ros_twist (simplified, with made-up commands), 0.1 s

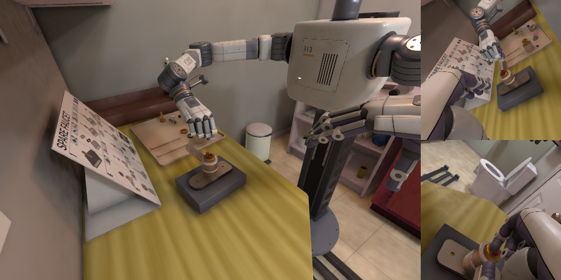R 555 -35 997, -1 24 -97, -9 97 24, 5, tips 18 32 106, 18 61 108, 6 44 75, -10 41 66, -21 39 59. L 480 310 1117, 8 -30 -95, -24 92 -31, 96, tips 15 12 123, 21 -106 124, 4 -106 125, -13 -107 122, -28 -104 102. Base. Camera 781 407 1314, -40 -74 -54, -86 51 -6

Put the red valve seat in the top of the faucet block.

right_twist: {linear: {x: 0.027, y: 0.049, z: 0.012}, angular: {x: 0.13, y: -0.07, z: -0.69}}
right_gripper: {position: 0.005}
right_thumb: {thumb_x: 0.000, thumb_y: 0.000, thumb_z: 0.000}
right_index: {index_x: 0.000, index_y: 0.000, index_z: 0.000}
right_middle: {middle_x: 0.000, middle_y: 0.000, middle_z: 0.000}
right_ring: {ring_x: 0.000, ring_y: 0.000, ring_z: 0.000}
right_little: {little_x: 0.000, little_y: 0.000, little_z: 0.000}
left_twist: {linear: {x: 0.000, y: 0.000, z: 0.000}, angular: {x: 0.00, y: 0.00, z: 0.00}}
left_gripper: {position: 0.096}
left_thumb: {thumb_x: 0.000, thumb_y: 0.000, thumb_z: 0.000}
left_index: {index_x: 0.000, index_y: 0.000, index_z: 0.000}
left_middle: {middle_x: 0.000, middle_y: 0.000, middle_z: 0.000}
left_ring: {ring_x: 0.000, ring_y: 0.000, ring_z: 0.000}
left_little: {little_x: 0.000, little_y: 0.000, little_z: 0.000}
cmd_vel: {linear: {x: 0.000, y: 0.000}, angular: {z: 0.00}}
